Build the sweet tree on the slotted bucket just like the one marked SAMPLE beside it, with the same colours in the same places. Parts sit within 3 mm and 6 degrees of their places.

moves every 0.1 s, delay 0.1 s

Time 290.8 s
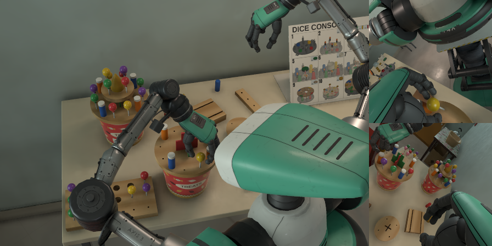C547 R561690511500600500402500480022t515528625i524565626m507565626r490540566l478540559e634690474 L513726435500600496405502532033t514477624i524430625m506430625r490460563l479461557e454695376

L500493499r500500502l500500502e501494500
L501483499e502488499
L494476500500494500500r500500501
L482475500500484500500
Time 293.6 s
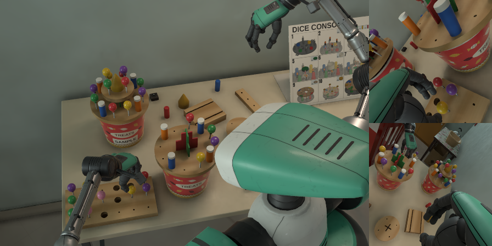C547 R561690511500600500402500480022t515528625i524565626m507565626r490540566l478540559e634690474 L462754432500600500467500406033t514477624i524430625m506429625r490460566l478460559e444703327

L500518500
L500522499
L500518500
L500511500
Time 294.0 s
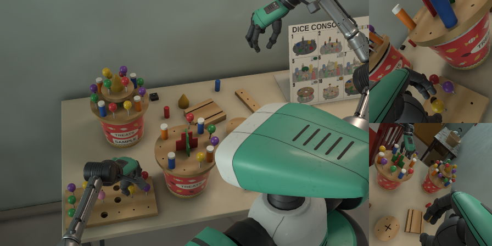C547 R561690511500600500402500480022t515528625i524565626m507565626r490540566l478540559e634690474 L462760432500600500468500405033t514477624i524430625m506429625r490460566l478460559e444705327

L501504500
hold
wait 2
Lt501495500i500505500m500504500
hold
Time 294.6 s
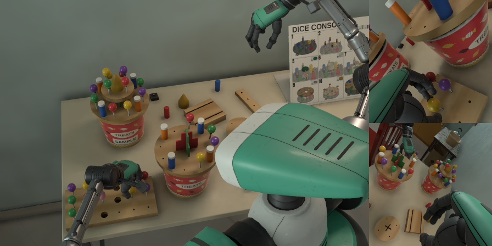C547 R561690511500600500402500480022t515528625i524565626m507565626r490540566l478540559e634690474 L462762432500600500468500405033t514477624i524430625m506429625r490460566l478460559e444706327

Lt500495500i500505500m500504500
Lt500496500i500505500m500504500
Lt500496500m500504500
Lt500498500i500501500m500501500
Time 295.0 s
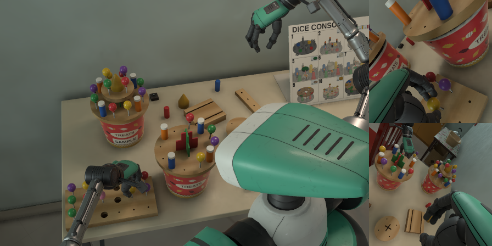C547 R561690511500600500402500480022t515528625i524565626m507565626r490540566l478540559e634690474 L462762432500600500468500405021t515471624i524436626m506435625r490460566l478460559e444706327

Lt501494498i499503499m500502499r500500499l501500499
Lt501490497i499505498m500503498r500500497l501500497
L500495500
L500487500t500491498i499506499m500505499r500500497l501500497
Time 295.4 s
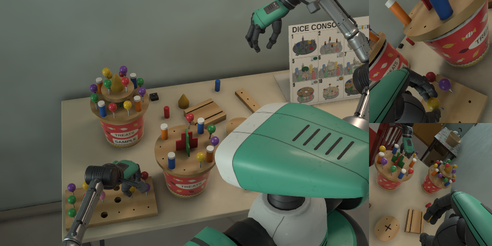C547 R561690511500600500402500480022t515528625i524565626m507565626r490540566l478540559e634690474 L462762432500600500468500405018t515470624i524437625m506436625r490460564l479460557e444706327

L500476500500499500500i499506499r500500497
L500467500500498500500t501490498l500500498e501486500
L500458500500497501500r500500497l500500498e501484499
L500450500500496500500m500504498l500500498e501485499
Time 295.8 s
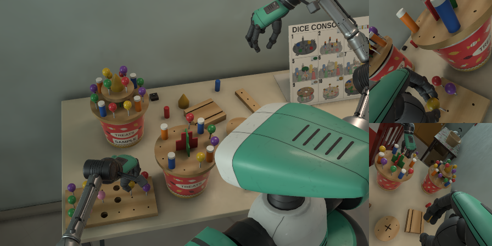C547 R561690511500600500402500480022t515528625i524565626m507565626r490540566l478540559e634690474 L462752433500600501469501405018t515470624i523438626m506437625r490460561l479460555e444701327

L500445500500495500500r500499497l500499498e502483502
L500443500499495500500
L503442502499494500500
L506446506499494500500t501491497r500499499l500499499
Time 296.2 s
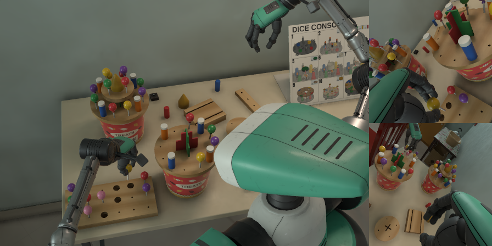C547 R561690511500600500402500480022t515528625i524565626m507565626r490540566l478540559e634690474 L462733433500600501475501403018t515470624i523437626m506437625r490459558l479459552e445696327

L514452516500494500500m500503499r500499499
L523464527500494500500t501492498i500505498l500499499e505474532
L532475535500494500500t501490497i499506498m500504498r499499499
L536482539500494500500t501488497m500505498
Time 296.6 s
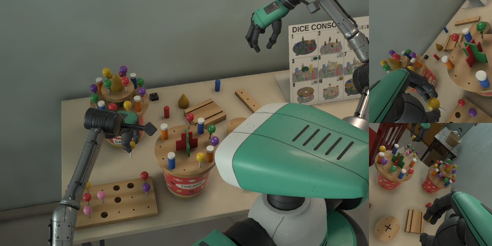C547 R561690511500600500402500480022t515528625i524565626m507565626r490540566l478540559e634691474 L469713440500600500484500401018t515470624i524438625m506437625r490458557l478458551e446685340

L538485541500495500500t501487496i499506498r500499499
L538488541500495501500t501486496i499507498m500506498e517479547
L537490541501494501500e520480544
L537494541501494500500e523482542
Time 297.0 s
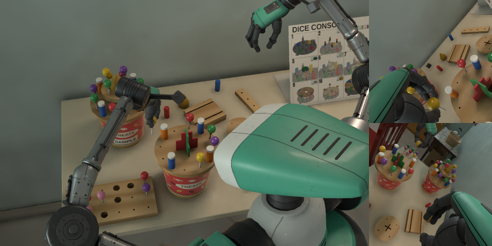C547 R561690511500600500402500480022t515528625i524565626m507565626r490540566l478540559e634691474 L484707457500600499491499400017t515469624i524438625m506437625r490457556l478458551e453677358

L530508533501494500500
L518526520501494500500
L507535508501495500500
L501531501
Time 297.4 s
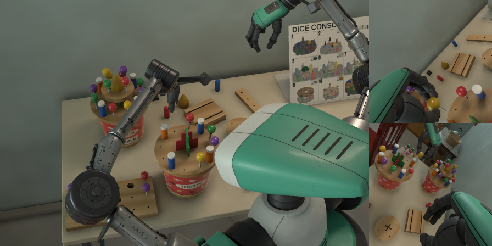C547 R561690511500600500402500480022t515528625i524565626m507565626r490540566l478540559e634691474 L494712468500600499500499400017t515469624i524438625m506437625r490457556l478458551e457676368

L500520499
L500510499
hold
hold
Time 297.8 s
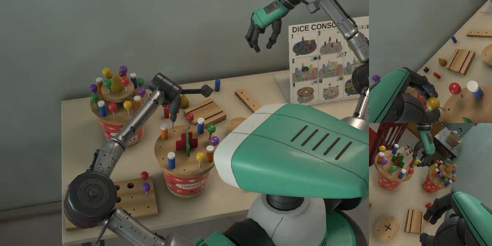C547 R561690511500600500402500480022t515528625i524565626m507565626r490540566l478540559e634691474 L494720468500600500501500400017t515469624i524438625m506437625r490457556l478458551e456678368

hold
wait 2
L500500500500499499500
L500502499501499496500
L499504499501500495500
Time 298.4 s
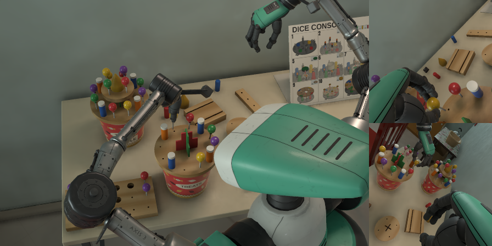C547 R561690511500600500402500480022t515528625i524565626m507565626r490540566l478540559e634691474 L494720469501600500502500400017t515469624i524438625m506437625r490457556l478458551e456678368

L499505498502500495500
L500504499501500496500
L500504500e499501499
L499504502e500499499
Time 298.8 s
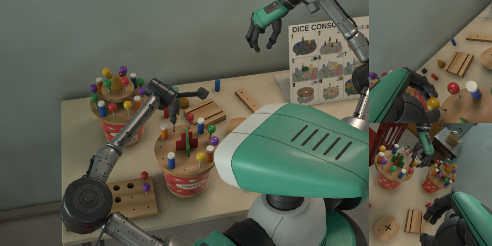C547 R561690511500600500402500480022t515528625i524565626m507565626r490540566l478540559e634691474 L494722468507600502502502400017t515469624i524438625m506437625r490457556l478458551e454681366

L498504502
L499505501
L499505500
L501505499t502487497
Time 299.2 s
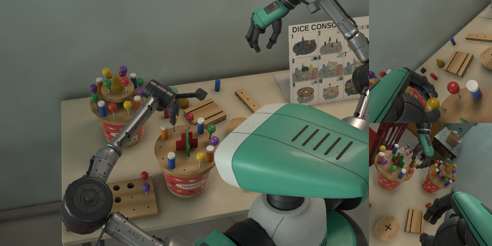C547 R561690511500600500402500480022t515528625i524565626m507565626r490540566l478540559e634691474 L493724469507600502502502400017t515469624i524438625m506437625r490457556l478458551e454681367

L501505499
L501504499
hold
Lt502489497m500505498
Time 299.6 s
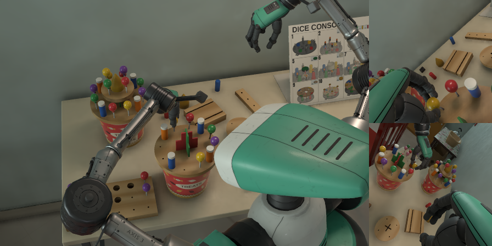C547 R561690511500600500402500480022t515528625i524565626m507565626r490540566l478540559e634690474 L494725469507600502502502400017t515469624i524438625m506437625r490457556l478458551e454681367

Lt502490497i499506498
Lt501490497
Lt501493498i499504499m500503499
Lt500497500i500501500m500501500
Lt500500501i500499500m500499500
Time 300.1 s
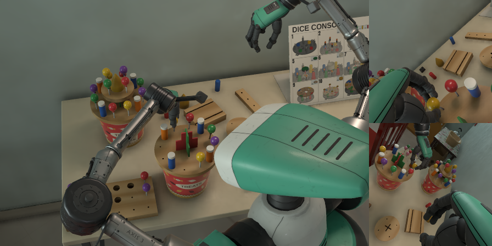C547 R561690511500600500402500480022t515528625i524565626m507565626r490540566l478540559e634690474 L494725469507600502502502400018t515470624i524438625m506437625r490457556l478458551e454681367

Lt500501500i500499500m500499500
Lt500501499i500498500m500498500
Lt500502499i500497500m500497500
Lt500506500i500494500m500494500r500501501l500501501
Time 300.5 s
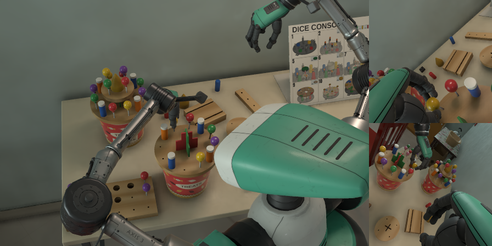C547 R561690511500600500402500480022t515528625i524565626m507565626r490540566l478540559e634691474 L494726469507600502502502400022t515472624i524436625m506435625r490457556l478458551e454681367

Li500494500r500503503l500500503
Lr500502506l500501504
Lt500501500r500501504l501503504
Lr500500503l501502505
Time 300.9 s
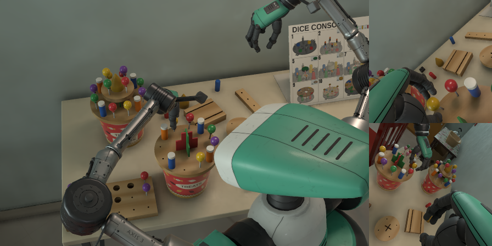C547 R561690511500600500402500480022t515528625i524565626m507565626r490540566l478540559e634690474 L494726469507600502502502400033t515477625i524429625m506429625r490460560l478459554e454681367

Lr500500502
L500498500r500500502
L500489500r500500502l500500502
L499480498500501500500r500500502
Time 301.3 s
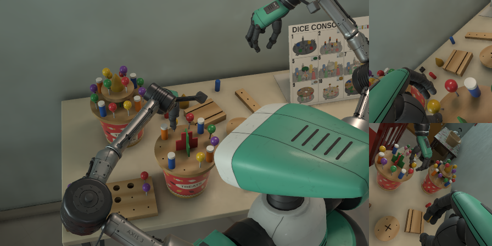C547 R561690511500600500402500480022t515528625i524565626m507565626r490540566l478540559e634690474 L494725469507600502502502400033t515477624i524429625m506429625r490460563l479461559e454681367

L493475492500503501500r500500502
L484479484500506501500r500500502
L473491474500507501500e487506472
L465504466500508501500e483512461
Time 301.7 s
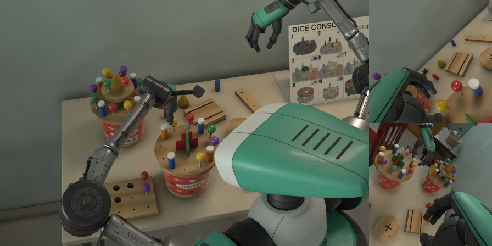C547 R561690511500600500402500480022t515528625i524565626m507565626r490540566l478540559e634690474 L490717465506600502497502400033t515477624i524429625m506429625r490460566l478461560e451681360

L462512463499508502500e484515459
L464516465499508502500
L472521472499508502500
L479526479499507501500
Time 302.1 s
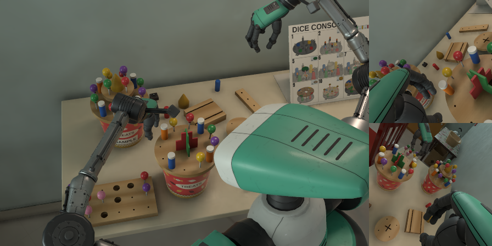C547 R561690511500600500402500480022t515528625i524565626m507565626r490540566l478540559e634691474 L475722450504600501486502401033t515477624i524429625m506429625r490460566l478461560e446688345

L488528487499506501500
L493528494500505501500
L498528498500505501500
L500527499500504501500e498509498
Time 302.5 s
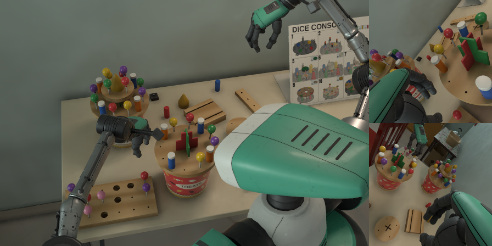C547 R561690511500600500402500480022t515528625i524565626m507565626r490540566l478540559e634690474 L470733446502600500478501403033t515477624i524429625m506429625r490460566l478461560e444694341

L500527500500504501500e499506500
L500526500500504501500
L501526500500504501500
L501527499500504501500
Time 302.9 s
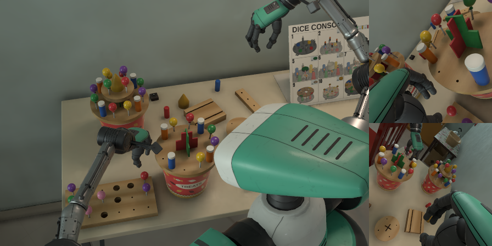C547 R561690511500600500402500480022t515528625i524565626m507565626r490540566l478540559e634690474 L470744446501600500472500404033t515477624i524429625m506429625r490460566l478461560e444697341

L500525499500504501500
L500521500
L500512500
L501504500500501500500
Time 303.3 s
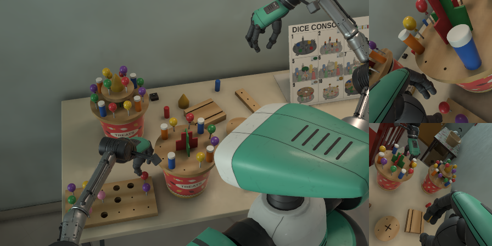C547 R561690511500600500402500480022t515528625i524565626m507565626r490540566l478540559e634690474 L470753446500600500468500405033t515477624i524429625m506429625r490460566l478461560e443701342

hold
hold
hold
L500509500
L500518500501499500500
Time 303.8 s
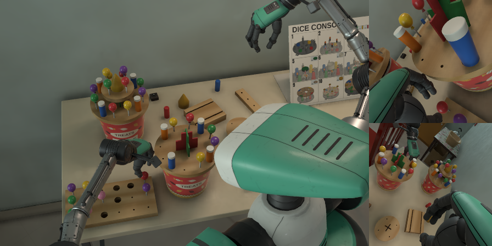C547 R561690511500600500402500480022t515528625i524565626m507565626r490540566l478540559e634690474 L470754446500600500467500406033t515477624i524429625m506429625r490460566l478461560e443701342

L501523500e499506499
L501519500e500504502
L501511500e500502501
hold
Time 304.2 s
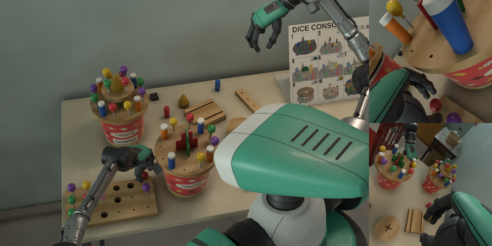C547 R561690511500600500402500480022t515528625i524565626m507565626r490540566l478540559e634690474 L471762446500600500468500405033t515477624i524429625m506429625r490460566l478461560e443703342

hold
hold
L500500500500500499500
hold
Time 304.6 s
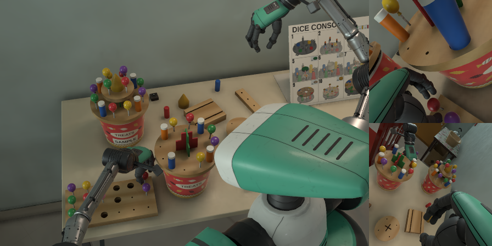C547 R561690511500600500402500480022t515528625i524565626m507565626r490540566l478540559e634690474 L471763446500600500468500405033t515477624i524429625m506429625r490460566l478461560e443703342

hold
hold
Lt500495500i500505500m500504500
hold
Lt500495500i500506500m500504500
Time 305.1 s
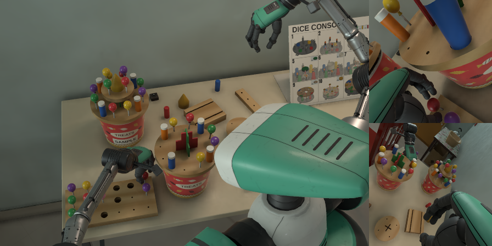C547 R561690511500600500402500480022t515528625i524565626m507565626r490540566l478540559e634690474 L471763446501600500468501405026t515474624i524433626m506432625r490460566l478461560e443704342

Lt500496500i500505500m500504500
Lt500496500m500504500
Lt500499500m500500501
Lt500494498i499503499m500502499r500500499l501500499
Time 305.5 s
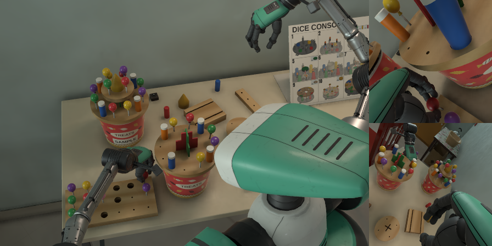C547 R561690511500600500402500480022t515528625i524565626m507565626r490540566l478540559e634690474 L471763446501600500468501405020t515471625i524437626m506435625r490460566l478461560e443704342

Lt501488496i499506498m500504498r500500497l501500497
L500495500t501489497
L500486500t501492498i499504499r500500497l501500497
L500475500r500500497l501500497
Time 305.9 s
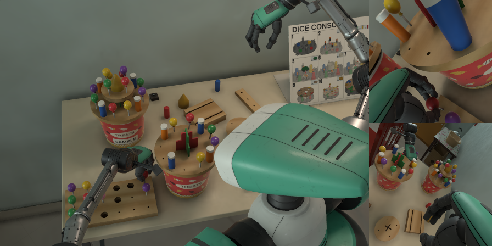C547 R561690511500600500402500480022t515528625i524565626m507565626r490540566l478540559e634690474 L471760446501600500468501405018t515469624i524437625m506436625r490460563l479461557e443703342

L500467499r500500497
L500457500500501501500r500500497l500500498
L500450500500502501500r500500497l500500498e502482500
L500444500e503479502
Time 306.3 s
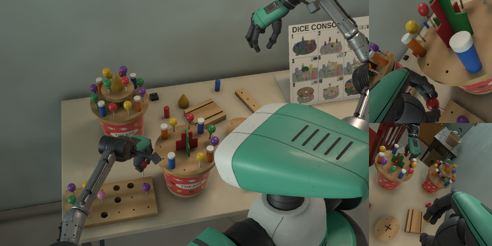C547 R561690511500600500402500480022t515528625i524565626m507565626r490540566l478540559e634690474 L471744446500600501467501406018t515469624i524437625m506436625r491460559l479461554e443698341

L500443500499502500500r499499498l500499498e504478504
L501442500t501491497i499505498
L503442499500502500500i499506498m499504498
L511448495t501490497i499507498m499505498r500499499l500499499
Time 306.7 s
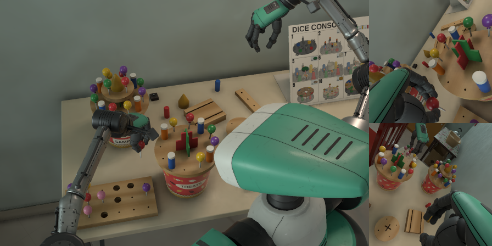C547 R561690511500600500402500480022t515528625i524565626m507565626r490540566l478540559e634690474 L471724446500600500465500406018t515469624i523437625m506436625r490460557l479460552e445692343

L524455490500502500500e506480501
L538467484499502500500t501489497r500498499l500499499
L547478479499502500500t500492498i500505499m500504499
L551488477t500490498
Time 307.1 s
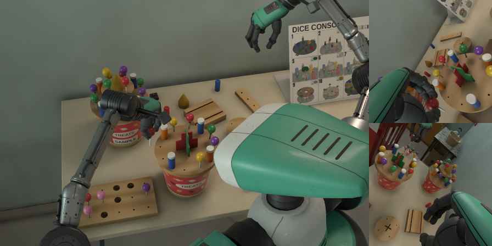C547 R561690511500600500402500480022t515528625i524565626m507565626r490540566l478540559e634691474 L484707440500600500462500407018t515469624i524438625m506436624r490458556l478459551e447683343

L551495477500502500500t501489497i499506498m500505498e504489496
L542508481t501487497i499507498m500506498e502494496
L526526488499502499500e499502496
L511535495
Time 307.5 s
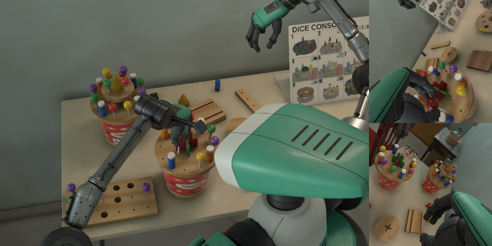C547 R561690511500600500402500480022t515528625i524565626m507565626r490540566l478540559e634690474 L500708433499600500461500408017t515469624i524438625m506436625r490458556l478459551e448680342

L503532499500501499500
L501520499t501489497i498506498
L500509499t501490497m500505498
Lt501491497i499505498
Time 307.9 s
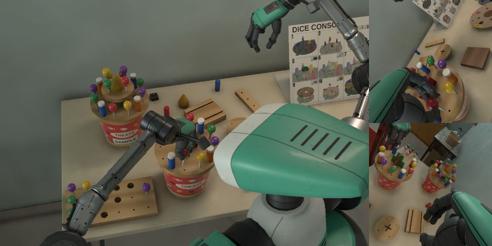C547 R561690511500600500402500480022t515528625i524565626m507565626r490540566l478540559e634691474 L502719433500600500459500409017t515469624i524438625m506436625r490458556l478459551e447684341

hold
Lt501490497
L500500500t501487496i499506498m500505498
L500502499500500499500m500506498
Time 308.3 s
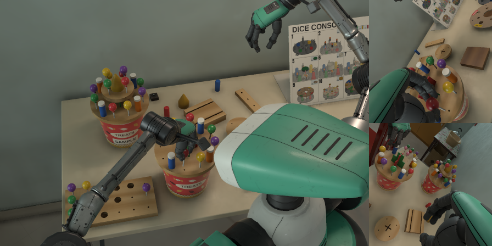C547 R561690511500600500402500480022t515528625i524565626m507565626r490540566l478540559e634691474 L502719433500600500459500409017t515469624i524438625m506436625r490458556l478459551e447684341

L500504499500500497500
L499506498499500496500
L499506498499500496500
L499505499500500497500
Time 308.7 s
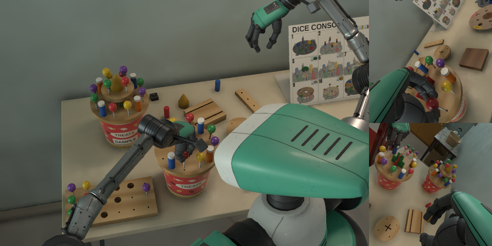C547 R561690511500600500402500480022t515528625i524565626m507565626r490540566l478540559e634691474 L502721432505600499459501409017t515469624i524438625m506436625r490458556l478459551e446687339

L500505500500500497500
L499505501
L499505502
L499505502
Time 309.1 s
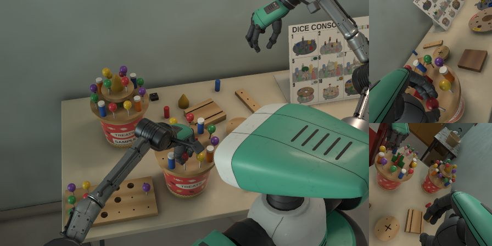C547 R561690511500600500402500480022t515528625i524565626m507565626r490540566l478540559e634691474 L502724432507600499460502409017t515469624i524438625m506436625r490458556l478459551e445688339

L500506500
L501506499
L501505499
L501503499
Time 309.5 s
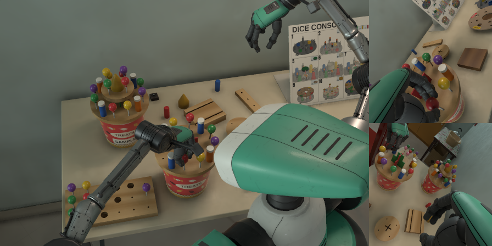C547 R561690511500600500402500480022t515528625i524565626m507565626r490540566l478540559e634691474 L502726432507600499460502409017t515469624i524438625m506436625r490458556l478459551e445689339

hold
hold
L500500500
hold
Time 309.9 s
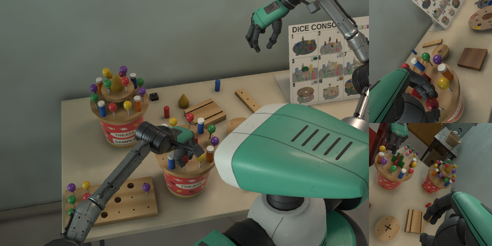C547 R561690511500600500402500480022t515528625i524565626m507565626r490540566l478540559e634691474 L502726432507600499460502409017t515469624i524438625m506436625r490458556l478459551e445689339

hold
hold
hold
hold
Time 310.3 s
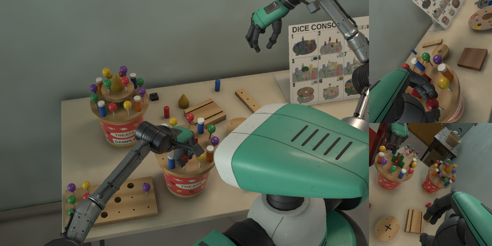C547 R561690511500600500402500480022t515528625i524565626m507565626r490540566l478540559e634691474 L502726432507600499460502409017t515469624i524438625m506436625r490458556l478459551e445689339

hold
Lt502488497
Lt501494499i499503499m500503499
Lt500501500i500499500m500499500
hold
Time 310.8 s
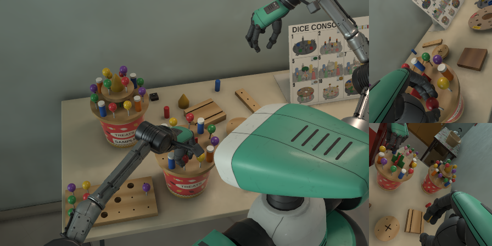C547 R561690511500600500402500480022t515528625i524565626m507565626r490540566l478540559e634691474 L502726432507600499459502409018t515470624i524438625m506436625r490458556l478459551e445689339

Lt500501500i500498500m500498500
Lt500502500i500498500m500498500
Lt500503500i500497500m500497500
Lt500505500i500494500m500495500r500502503l501502502
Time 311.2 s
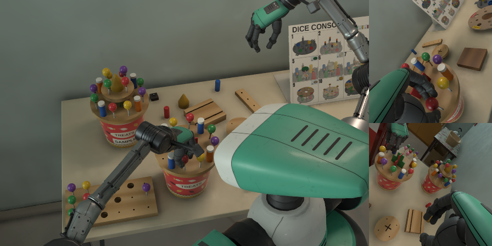C547 R561690511500600500402500480022t515528625i524565626m507565626r490540566l478540559e634691474 L502726432507600499459502409023t515472624i524435625m506433625r490458556l478459551e445689339

Lm500497500r500502506l501502505
Lt500503500m500498500r500500505l501502505
Lr500500503l500501503
Lr500500502l500500502
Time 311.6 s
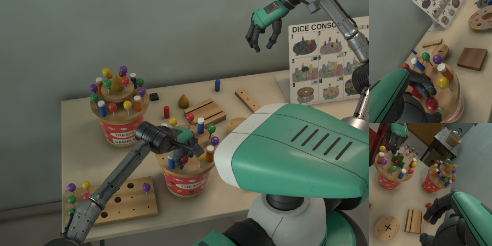C547 R561690511500600500402500480022t515528625i524565626m507565626r490540566l478540559e634691474 L502726432507600499459502409032t515476624i524430625m506429625r490459562l479461556e445689339

L500499500r500500502l500500502
L500493500r500500502
L500483500r500500502l500500502
L497472500r500500502
L491464500500500501500
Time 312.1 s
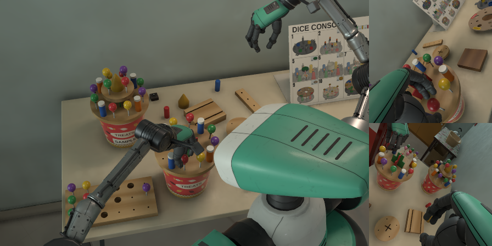C547 R561690511500600500402500480022t515528625i524565626m507565626r490540566l478540559e634691474 L502722432507600499459502409032t515476624i524430625m506429625r490459565l478461559e446688339

L479476501r500501501
L464498501500500502500
L453518501e496515483
L449525501e496516483
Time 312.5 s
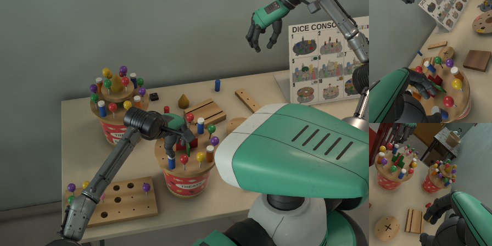C547 R561690511500600500402500480022t515528625i524565626m507565626r490540566l478540559e634691474 L491716433505600499459502409032t515476624i524430625m506429625r490460566l478461559e445690336

L449525502501500501500e497517485
L450525502e498515489
L450525502500500502500
L450524502
